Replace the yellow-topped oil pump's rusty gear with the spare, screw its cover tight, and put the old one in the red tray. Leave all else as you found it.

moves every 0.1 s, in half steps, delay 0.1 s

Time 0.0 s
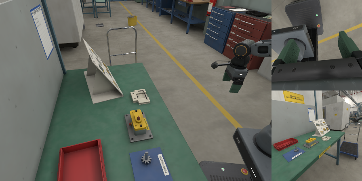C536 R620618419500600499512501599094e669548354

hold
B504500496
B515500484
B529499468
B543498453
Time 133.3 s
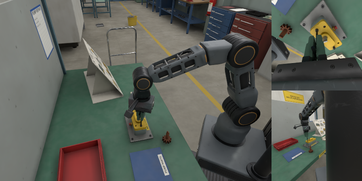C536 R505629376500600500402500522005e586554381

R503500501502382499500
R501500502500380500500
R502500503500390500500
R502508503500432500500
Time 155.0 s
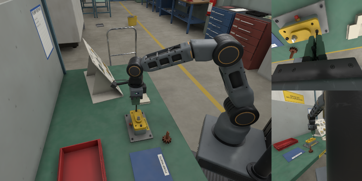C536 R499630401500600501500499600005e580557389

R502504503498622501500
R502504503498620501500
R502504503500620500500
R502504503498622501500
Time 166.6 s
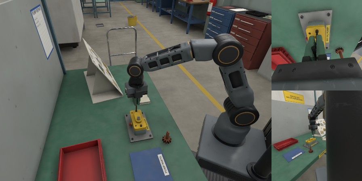C536 R500630402500600500598500518005e580557389

R503504501499598503500
R502504499501576502500
R502504499500568500500
R500504500500566500500
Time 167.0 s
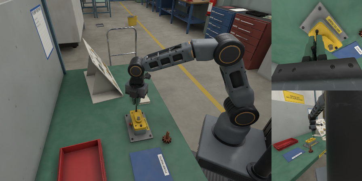C536 R500630402500600501589500455005e580556389

R500504500498566501500
R500504500500564500500
R500504500501550502500
R500504500501534502500
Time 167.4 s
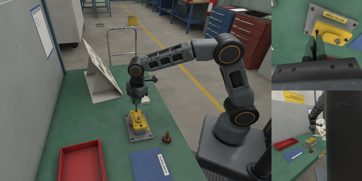C536 R500630402500600500562500422005e580556389

R500504500501528502500
R500504500501528502500
R500504500500526500500
R500504500500526500500
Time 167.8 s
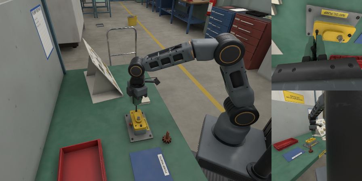C536 R501630402500600500549500413005e581556389

R500500500500494500500
hold
hold
hold
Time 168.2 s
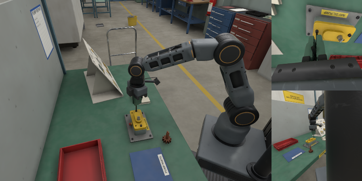C536 R501630402500600500550500413005e581556389

hold
R500498500500496500500
R498494501500488500500
R499474503502474499500
R498454508502460499500
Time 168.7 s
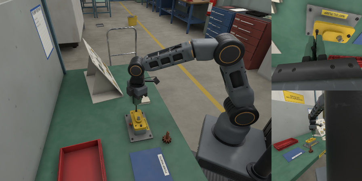C536 R500629402500600500555500417005e581556389

R496462524502438499500
R493480542502418496500
R492496550501406494500
R491502553501402494500
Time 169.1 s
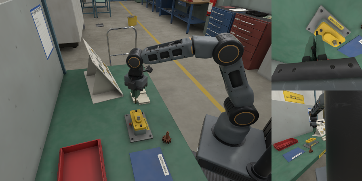C536 R499623408502600501589499455005e581556391

R492502555501400494500
R492502555500398493500
R491502553500398493500
R491504553500398493500
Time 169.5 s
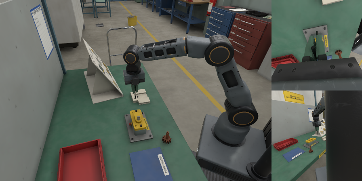C536 R498623420505600503596495527005e576559395

R491504553499396491500
R491504553496398490500
R493506552496400490500
R494508554496398490500
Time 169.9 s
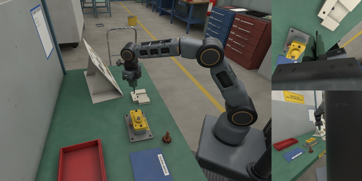C536 R496624431507600505550492586005e572563399

R494514554495398489500
R493522556495400489500
R494534554494408490500
R494542551495418492500
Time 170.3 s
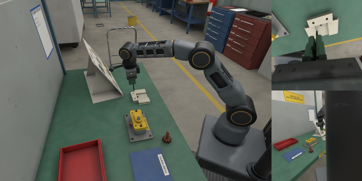C536 R494628443510599507478495597005e567568405

R495540541496440493500
R498532530497458495500
R500518514499478498500
hold
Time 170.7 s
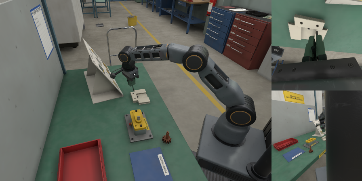C536 R494636451512599508441500581005e563574409

hold
hold
R497516499
R497532499
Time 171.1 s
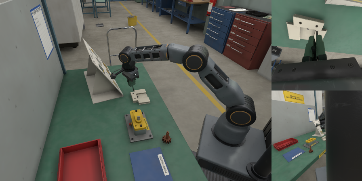C536 R494636451511599509440500580005e563574410

R500536500
R500528500
R501520502
R501516502
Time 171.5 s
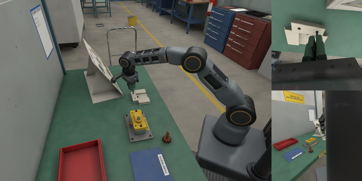C536 R494643451511599509440500580005e562575410

R503510501
hold
R500500500
hold
R500500500500498500520
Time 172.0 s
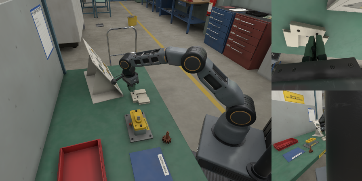C536 R494645451511599509440500580005e562576410

R500500500
R500500500500500500500
hold
R500500500
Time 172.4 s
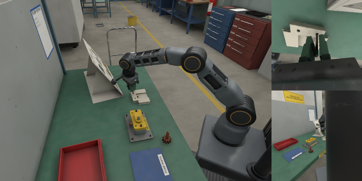C536 R494645451511599509440500580019e562576410

hold
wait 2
R496476498
R495450496501502502500
R495432492506512506500
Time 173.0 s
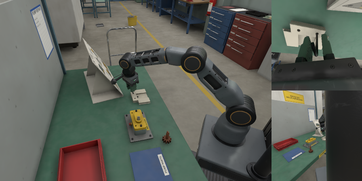C536 R493643451511599509440500580025e562576410

R498434489512526511500
R502456489521544522500
R509484487528560532500
R511496488528568541500
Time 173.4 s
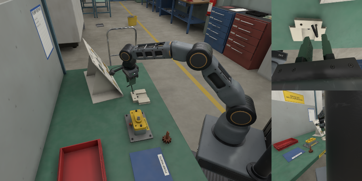C536 R493631449504599516457487589025e567569406

R513500487526568545500
R514506489522568550500
R512512490519564552500
R511518491514558552500
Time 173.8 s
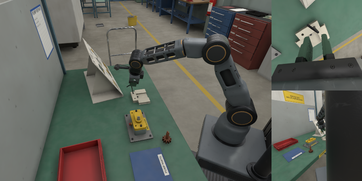C536 R496631446487591538513463592025e578559398

R510524489510552553500
R511526491507548552500
R508526495506544551500
R504524500503536543500
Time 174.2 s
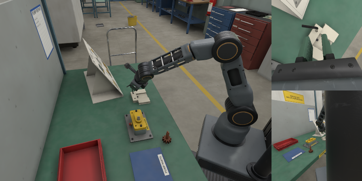C536 R498636444472579555560470574025e583556394

R498518508502524529500
R496510509502514518500
R498504504500506507500
hold
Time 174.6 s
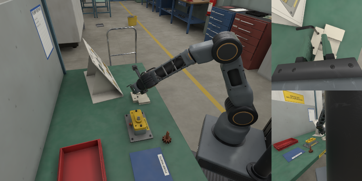C536 R498640445466570563579485560025e582556394

hold
R499502503
R491516513502500496500
R484530524506500494500
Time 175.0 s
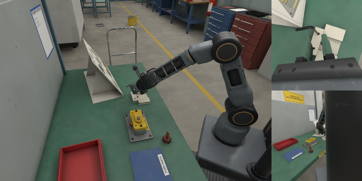C536 R498640445466570563579485559025e582556394

R482532528
R489524524
R494514513500500500500
hold
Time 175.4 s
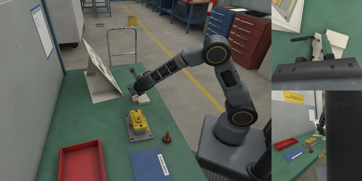C536 R495646451468570564579482559025e576560397

hold
R500498500500500500476
hold
hold
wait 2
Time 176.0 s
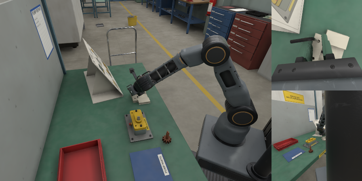C536 R495647451468570564579482559025e575561397

hold
hold
hold
hold
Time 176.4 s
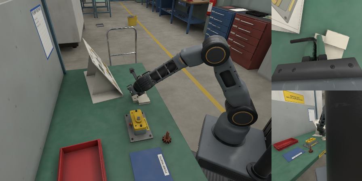C536 R495647451468570564579482559005e575561397

hold
R498480497
R497460495497500499500
R502454496485504498500
R508464502469508496500
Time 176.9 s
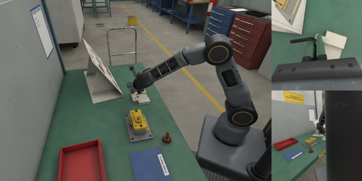C536 R495641450468571563579483559005e577559397

R517476508456510495500
R524488508447514491500
R526498507439516489500
R528504506434518485500
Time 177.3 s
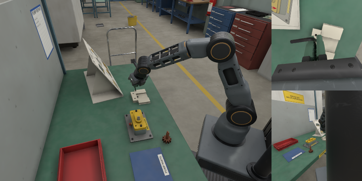C536 R499637451477590538584498554005e581558399

R529510505430520483500
R530516502429520478500
R531522500430520476500
R532528499432518472500
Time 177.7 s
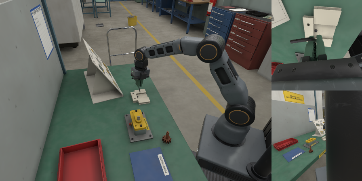C536 R505639452492599491592511539005e577563409

R533532493433514469500
R534536490435512468500
R529538489443512470500
R524540489453510475500
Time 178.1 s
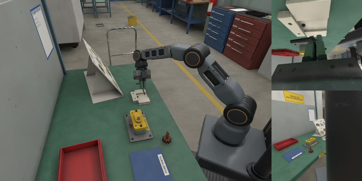C536 R511645451509583446597506524005e569577423

R516538492470504483500
R508534497487502491500
R503526498
R502512499500500500500
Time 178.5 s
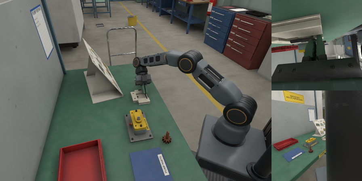C536 R514652449514571431598500520005e566588430

R500502500
hold
R500500500500500500521
hold
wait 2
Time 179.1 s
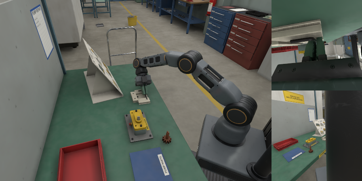C536 R514653449514571431598500520005e565588430

hold
hold
hold
hold
R500474500
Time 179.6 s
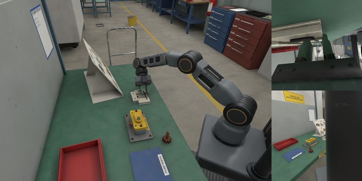C536 R514653449514571431598500520026e565588430

R502446496502502499508
R507426477503508498500
R513424454507514496500
R520442423513524494500
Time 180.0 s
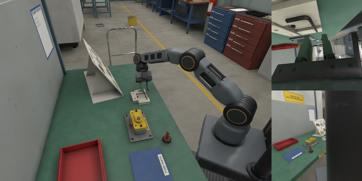C536 R514644447513571431598499518026e568582427

R528468402516532492500
R532484390515536490500
R532488390515538490500
R532488390514538491500
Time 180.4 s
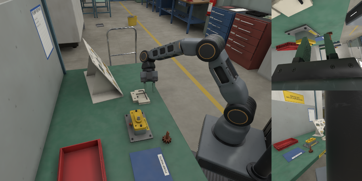C536 R520635428503578438600493496034e580562412

R532488390513538494500
R531492388510536496500
R531496388509532499500
R531504388508524502500
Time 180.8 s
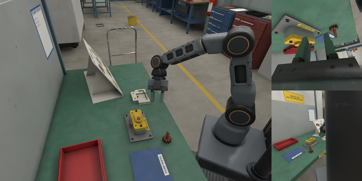C536 R527633404491584446594490468034e596551395

R532510390507516507500
R528514402505508508500
R525514416505504508500
R518512434504500507500
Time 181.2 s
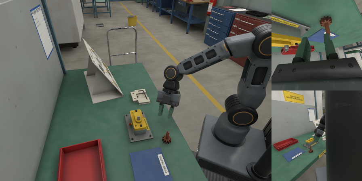C536 R533635381481586454589496455034e612547385

R513508456503498505500
R505506478
hold
hold
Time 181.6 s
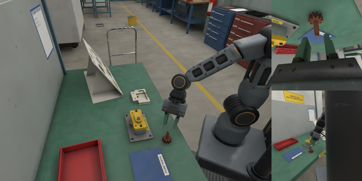C536 R536637370478587456589500455034e618547384

hold
R496514490
R492530484
R489540479
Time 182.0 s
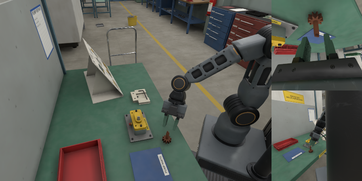C536 R536639369478587456589500455034e617547384

R490538480
R494534483
R494524487
R496512493
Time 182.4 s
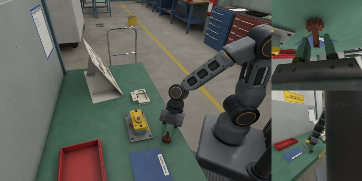C536 R534647365478587456589500455034e609548384

R499504498
hold
R500500500500500500466
hold
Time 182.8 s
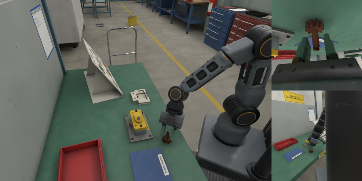C536 R533648365478587456589500455034e607548384

hold
hold
hold
hold
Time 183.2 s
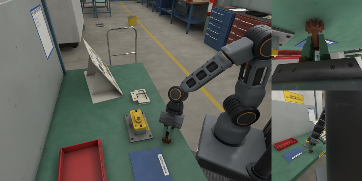C536 R533648365478587456589500455014e607548384

hold
hold
R500472500
R500444500
R493418497500502500500
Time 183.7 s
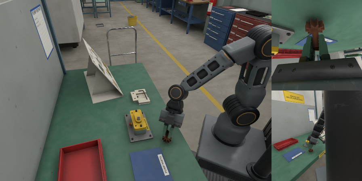C536 R533644365478587456589500455013e609548384

R477410491500504500500
R442430475500510500500
R409464461500516500500
R392488452500518500500
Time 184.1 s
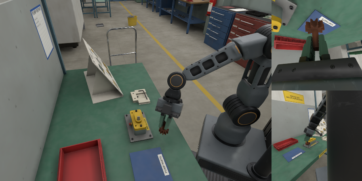C536 R525629361475587458587500450013e614547384

R392496452500520500500
R390498454501520502500
R389502452499520503500
R389504452499518503500
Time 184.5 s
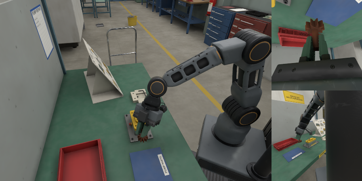C536 R501628351470588463579500438013e595550381

R390504454499518503500
R387508453498516501500
R390510454498514501500
R390514454499512503500
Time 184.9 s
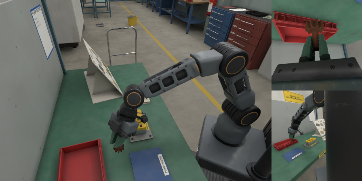C536 R477630341466588466571500429013e576559375

R393514454498512504500
R402514458497510502500
R414512465498510501500
R436510474
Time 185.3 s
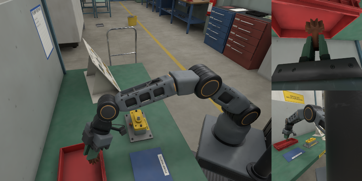C536 R455633331463587468565500424013e557577369

R456506483499504503500
R479502492
hold
hold
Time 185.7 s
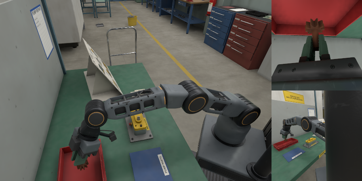C536 R447634328461587469562500422013e549591365

hold
hold
R499520503
R500542504500502500500
R499552503
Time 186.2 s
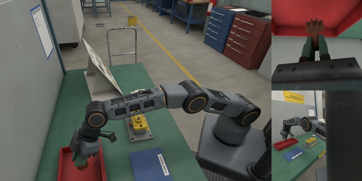C536 R447637328461587469562500422013e549591365

R501546502
R501538502
R500524500
R500512500
